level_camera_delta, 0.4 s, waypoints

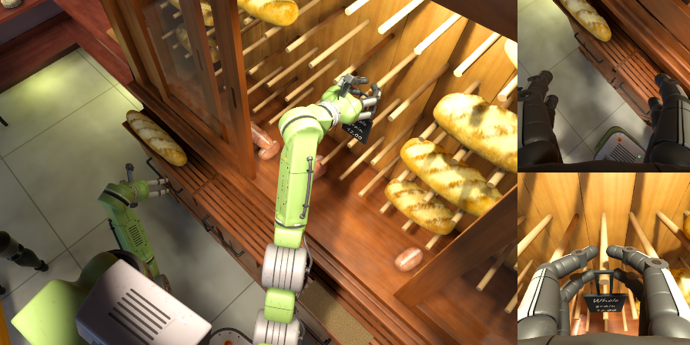R 227 702 633, 69 29 67, 70 0 -72, 10, tips 18 -14 144, 18 11 144, -18 20 146, -18 -20 146. L -450 1134 619, -1 81 59, 100 0 2, 126, tips 18 74 147, 18 -74 147, -18 -74 147, -18 74 147. Camera 1330, -4 86 51, 100 5 0

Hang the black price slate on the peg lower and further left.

R496492496500500500511t500496503i500507503m500499501r500501501 L500500500
